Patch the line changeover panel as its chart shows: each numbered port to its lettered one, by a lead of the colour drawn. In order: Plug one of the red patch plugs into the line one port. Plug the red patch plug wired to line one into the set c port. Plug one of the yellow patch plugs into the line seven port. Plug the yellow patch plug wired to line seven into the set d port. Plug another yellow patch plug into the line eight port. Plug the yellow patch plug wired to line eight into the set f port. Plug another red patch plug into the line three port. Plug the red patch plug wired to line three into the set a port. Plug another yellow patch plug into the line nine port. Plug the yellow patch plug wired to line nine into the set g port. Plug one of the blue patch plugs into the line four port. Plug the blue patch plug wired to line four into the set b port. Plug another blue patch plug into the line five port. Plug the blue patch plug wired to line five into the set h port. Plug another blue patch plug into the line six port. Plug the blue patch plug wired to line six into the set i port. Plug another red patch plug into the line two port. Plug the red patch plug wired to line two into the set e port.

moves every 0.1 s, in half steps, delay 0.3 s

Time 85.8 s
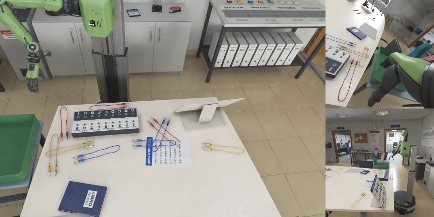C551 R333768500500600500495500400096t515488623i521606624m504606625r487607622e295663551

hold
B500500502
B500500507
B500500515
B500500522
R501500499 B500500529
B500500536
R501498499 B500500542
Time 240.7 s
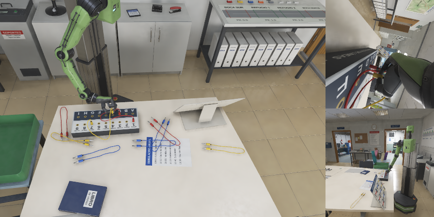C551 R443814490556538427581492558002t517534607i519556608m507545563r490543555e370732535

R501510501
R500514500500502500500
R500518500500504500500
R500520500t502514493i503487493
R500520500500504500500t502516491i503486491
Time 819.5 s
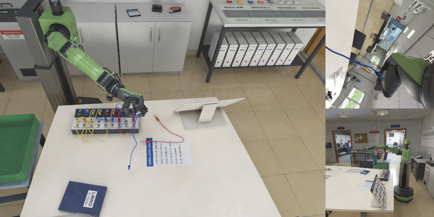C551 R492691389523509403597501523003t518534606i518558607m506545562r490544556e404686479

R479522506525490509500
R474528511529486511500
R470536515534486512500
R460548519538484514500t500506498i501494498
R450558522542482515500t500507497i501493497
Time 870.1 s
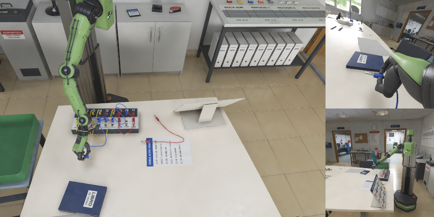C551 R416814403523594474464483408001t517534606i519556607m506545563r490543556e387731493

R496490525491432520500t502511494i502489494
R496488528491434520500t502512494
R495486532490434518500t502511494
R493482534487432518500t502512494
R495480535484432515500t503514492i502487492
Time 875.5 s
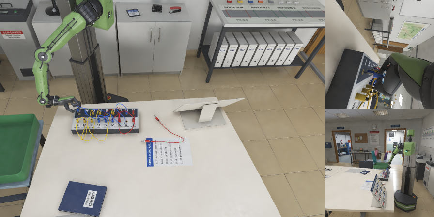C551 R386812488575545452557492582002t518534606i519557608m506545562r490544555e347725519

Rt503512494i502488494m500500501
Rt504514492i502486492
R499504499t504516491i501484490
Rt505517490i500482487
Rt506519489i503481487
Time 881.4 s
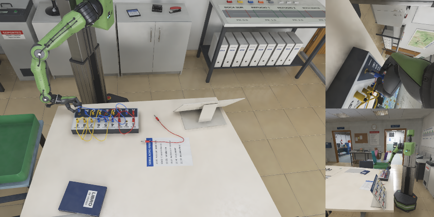C551 R388814489573547451550513586002t518534607i519557608m506545562r490544556e344719517

hold
R499502499500502500500
R496504496
R496508496500504500500
R496514498500506500500
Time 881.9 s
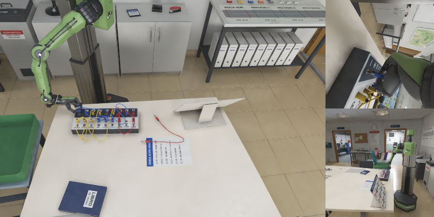C551 R388815489573546449551513585002t518534607i519557608m506545562r490544556e344720518

R497518500500508500500t502512494i503488492m500500501
R500520500501510501500t502514493i503486491
R500522500501510501500t502516491i504484489
R499522499499508501500t503518490i504482487
R499522499499508501500t504520490i505481486
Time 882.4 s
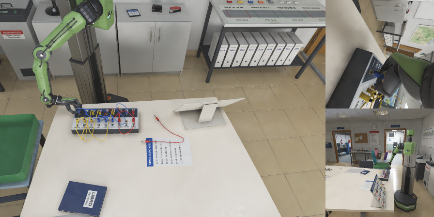C551 R387818488570546446555512583002t518534606i518557608m506545562r490544556e345723520

R500522497501508501500t504520489i505480485
R499518499501506501500
R499514499499504501500t503521488i504480486
R499514499
hold
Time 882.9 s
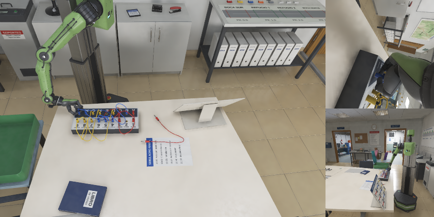C551 R387822488567547442561512579002t517534605i518557608m506545563r490544556e347728523

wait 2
Rt503511495i502489493
R500508500t501500500i500499500
Rt500498500i500501500
R501506499t501496502i500502500
R503500497t500496501i500503499
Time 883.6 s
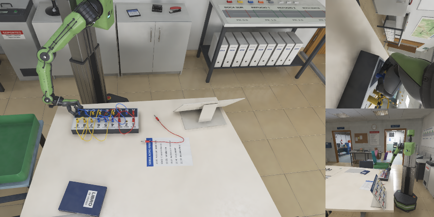C551 R387823488566547441562512578002t515535605i518557608m506545563r490544556e347729523

R503496500500500500500t500493500i499508499m500499503r500499502
Rt501495500i499509500m500499507r500497506
R500494500500498500500t502498500i499505500m500498507r500497506
R499476499503492497500i500501500m500500506r500498507
R497456500506486495500i500499500m500500505
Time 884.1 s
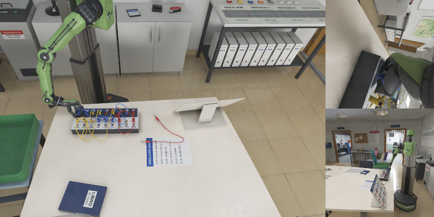C551 R387824488565547441562512578009t515529606i518562608m506545564r490543556e347729523

R489434505509476492500r500500503
R481416512510470488500t501500500
R477414516512470486500r500500501
R478422515510474485500
R484438512509480486500
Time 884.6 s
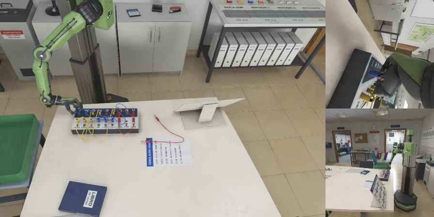C551 R386815489573547450553507584013t517527606i517567608m506543573r490540565e344721518

R488454508506486489500
R494474505
R497492503500498497500
R501498501
hold
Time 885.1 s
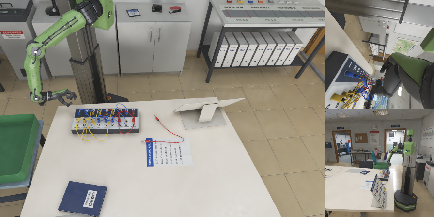C551 R381796493587541471534494594013t517527606i517567608m506543574r490540566e342710511

hold
hold
R520490486508496500500
R543476470521490502500
R569464454534484507500
R588454445542480515500
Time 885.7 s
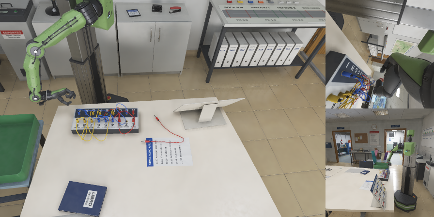C551 R381795493587540472533493594013t517527606i517567608m506543574r490540566e342710511

R597448445547480524500
R598444449547482533500
R596444454544484541500
R595442461540486545500
R593442462534492548500
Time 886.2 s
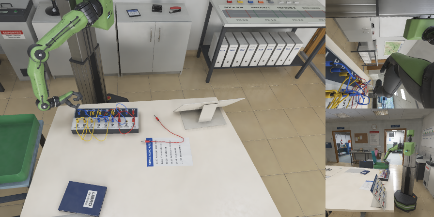C551 R400785482584555501522465591013t517527606i517567608m506543574r490540566e355704494

R590442465529496552500
R589442466524500555500
R587440467519506556500
R589438469515512557500
R590434473511516556500
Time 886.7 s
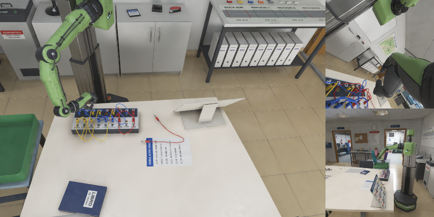C551 R424771472552579533532446578013t517527606i517567608m506543574r490540566e376691477

R591432475507520554500
R593430476504526554500
R594426480501532551500
R594424483500534547500
R588428489499536540500
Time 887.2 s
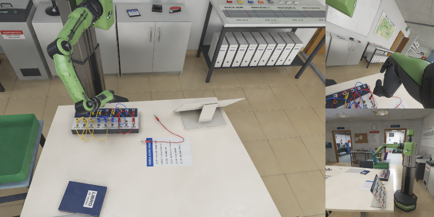C551 R447753464509591541566463566013t517527606i517567608m506543574r490540566e397675471

R578436493498534532500
R561450495496528523500
R541466497498520516500
R521482499498512507500
hold
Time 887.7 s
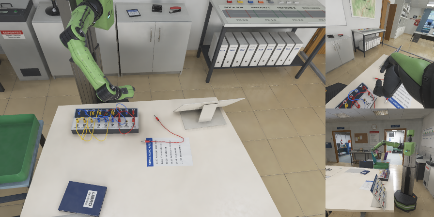C551 R471734460484589542591497541013t517527606i517567608m506543574r490540566e415659473

hold
hold
R499500501500500500500 B501500504
B506500517
B512500535
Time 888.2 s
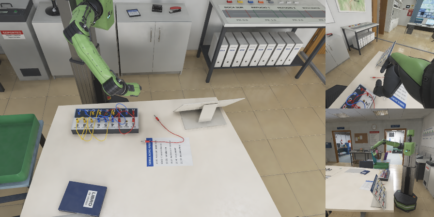C551 R476729459482589543595504532013t517527606i517567608m506543574r490540566e418655474

R508502503 B517501551
B521501562
R508500503 B522501564
R501498504 B521501561
B517501552
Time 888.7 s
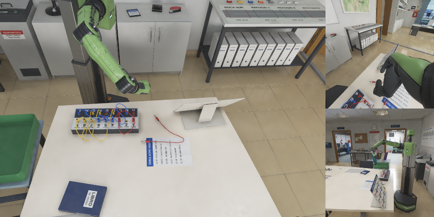C551 R493729466478589541591504540013t517527606i517567608m506543574r490540566e434655475

B512501536
R494498497 B506500518
hold
R493498496
hold
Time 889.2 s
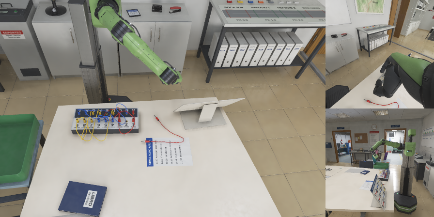C551 R530729486470588535581504558013t517527606i517567608m506543574r490540566e469655482

hold
hold
hold
hold
R497500500
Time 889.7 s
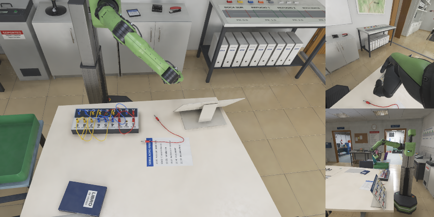C551 R530729486470589535581504559013t517527606i517567608m506543574r490540566e470655483

hold
hold
R501502501
R500506500e500508500
R500512500e500514500
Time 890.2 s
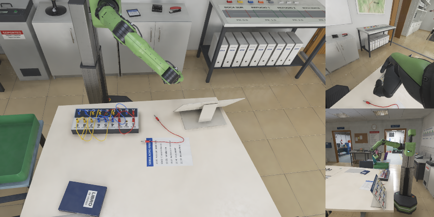C551 R530729486470589535581504559013t517527606i517567608m506543574r490540566e470655483

R500520500e500522500
R501526501e500528500
R501534501e500534500
R500538500e500540500
R500544500e500542500
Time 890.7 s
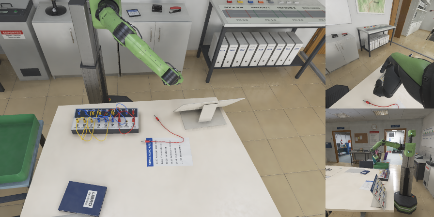C551 R530732486470589535581504559013t517527606i517567608m506543574r490540566e470658483

R500550500e500544500
R500554500e500546500
R500550500e500546500
R501546501e500544500
R501542501e500544500
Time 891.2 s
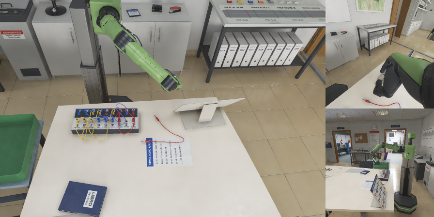C551 R530744486470589535581504559013t517527606i517567608m506543574r490540566e470669483

R500544500e500544500
R501544499e500544500
R501544499e500544500
R501548501e500544500
R501544501e500544500
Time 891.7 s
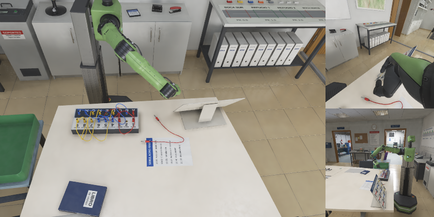C551 R530757487470589535581504559013t517527606i517567608m506543574r490540566e470682483

R500544500e500544500
R500544500e500544500
R500546500e500544500
R501546501e500544500
R501546501e500544500
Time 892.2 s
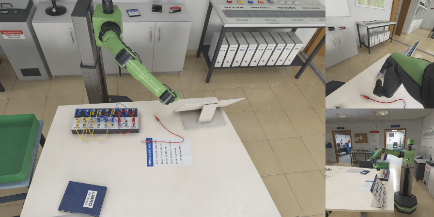C551 R530769486470589535581504559013t517527606i517567608m506543574r490540566e470694483

R501544499e500544500
R501544499e500544500
R500544500e500544500
R501546501e500544500
R501546501e500544500
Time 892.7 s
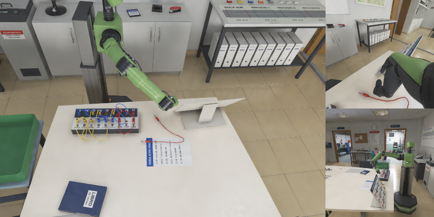C551 R530782486470589535581504559013t517527606i517567608m506543574r490540566e470707483

R500544500e500544500
R501542499e500544500
R501546499e500544500
R501544501e500544500
R501544501e500544500
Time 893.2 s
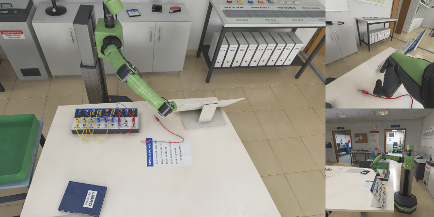C551 R530794487470589535581504559013t517527606i517567608m506543574r490540566e470719483

R500544500e500544500
R500548500e500544500
R500546500e500544500
R500544500e500544500
R501544499e500544500
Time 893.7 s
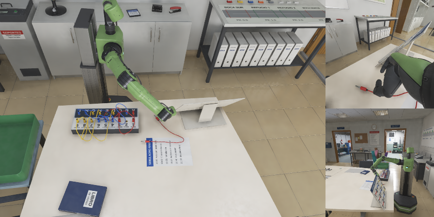C551 R530807487470589535581504559013t517527606i517567608m506543574r490540566e470732483

R503544500e500544500
R501542501e500542500
R500536500e500540500
R500528500e500534500
R500520500e500526500
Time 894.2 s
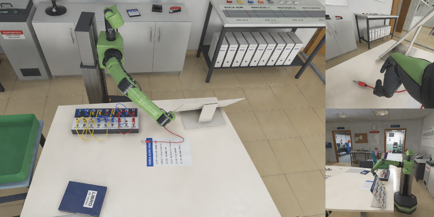C551 R530819486470589535581504559013t517527606i517567608m506543574r490540566e470744483

R500514500e500516500
R500510500e500510500
hold
hold
hold
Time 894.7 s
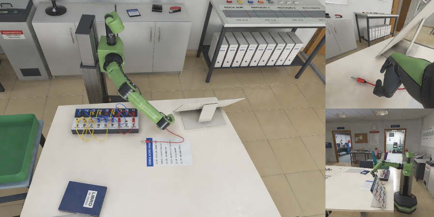C551 R530826486470588535581504559013t517527606i517567608m506543574r490540566e470752483

R493508510504500502500
R484518518508500503500
R477524525511500503500
R474526527513498505500
R474526527511498503500
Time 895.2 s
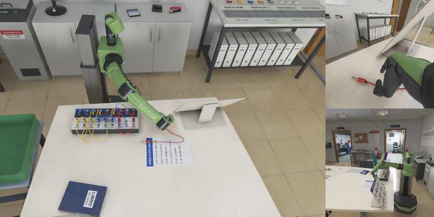C551 R529828488469588537581504559013t517527606i517567608m506543574r490540566e470753482

R478524523508498503500
R482518519506498503500
R485514517504498502500
R487514515504498502500
R488514511
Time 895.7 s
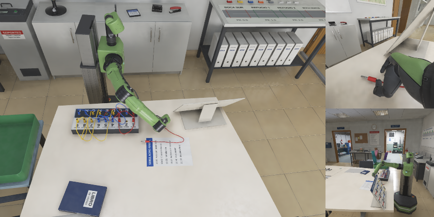C551 R523834495466583545580501560013t517527606i517567608m506543574r490540566e466757480

R491516508
R494518508
R494518505499500499500
R496516504499500499500
R499510501
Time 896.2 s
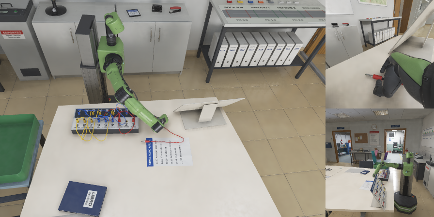C551 R520838498464581546579500561013t517527606i517567608m506543574r490540566e465759479

hold
R500504500
hold
Rr500500501
Rt500504500i500496500
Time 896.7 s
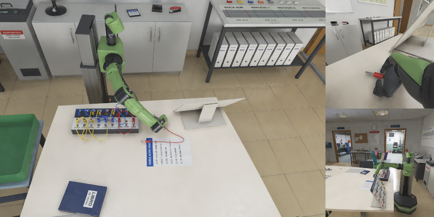C551 R519841499466582545579500561013t517527606i517567608m506543574r490540566e465759479

Rt500505500i501495500
R499504501i501495500
R499506501500500503500i501495500
Ri500495500
Rt500501500i500495500
Rt500503500i500495500
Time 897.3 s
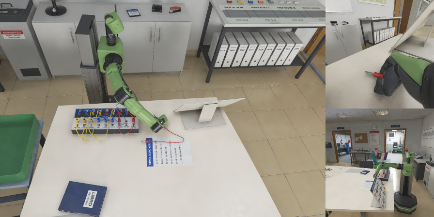C551 R519841499466583545579499561006t518531606i518562608m506543574r490540566e465759479

Rt500500499i500498499
Rt500503499i501496498m500500498r500501499
Rt500505498i501495497m500500497r500500497
Rm500500497
R497502500t500507497i501493497m500500497r501500497
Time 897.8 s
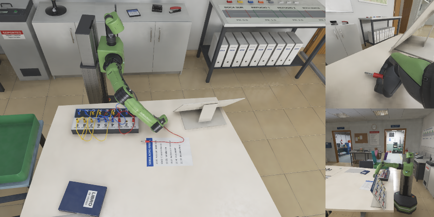C551 R519841499466583545579500561004t518532606i518558608m506543574r490539565e465759479

R497490500506500503500t501513494i502487493m500500497r501500497
R499474499508498503500t502520489i504481488m500500497r500500497
R500456497508496503500t503519489m500500497r500500497
R503446497508494503500t503515492i498487492m500500497
R507436490507496499500t503510495i500491495m500500497r500501497
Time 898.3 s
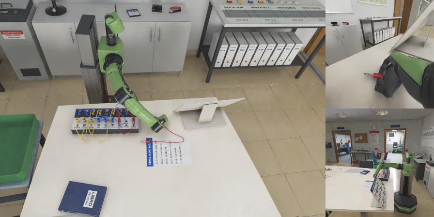C551 R519840499465581546579499561001t517534606i523556608m506544569r490540561e465759479

R510430482507496493500m500500497
R511422476505496490500r500501498
R512416475505496490500t502511494i502490494m500501498r500501499
R509414475503498489500t503513493i503488493
R505412473503498486500t503515491i503486491r500502499
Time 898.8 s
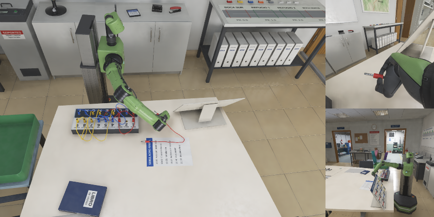C551 R521823495465579550576493564001t516534607i519556608m507544564r490541557e464756479

R502412473502498487500t503517490i504484490
R502412476500498486500t503519488i504483488
R501412477499500484500t503521487i504481487
R498412477498500486500t503519488i504482488
R498412477496502484500t502517490i503484489
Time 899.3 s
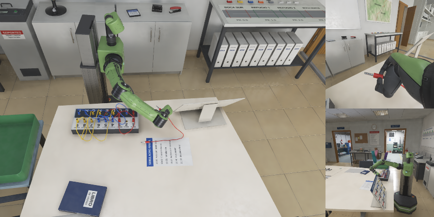C551 R524799488473582551573483566001t517534606i519556608m506545563r490543556e461750480

R496412479495504483500t502513493i503487492
R495410480494504481500t501509495i501490495m500501499
R496410481492506480500m500501500
R495410483492508480500
R495410483492510480500i502490494
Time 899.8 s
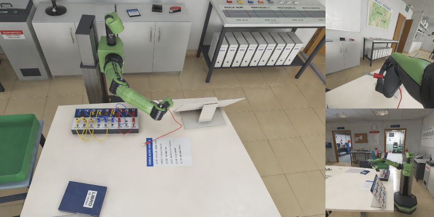C551 R524775481488587548571473565001t516534606i519556608m506545563r490543556e458744481

R493410484491510478500
R495410486489512477500
R493410487489514477500
R493412487489514477500
R492412488491514476500
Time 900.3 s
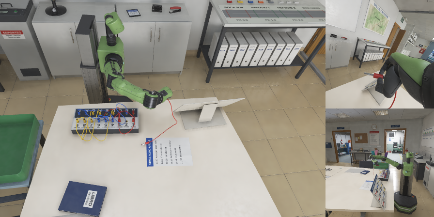C551 R524750476510591541570465562002t516534607i518556608m506546562r490543556e453735484

R492410488489516474500
R489410488489516474500
R488412490489518474500
R488412490491518476500
R486414491491518476500
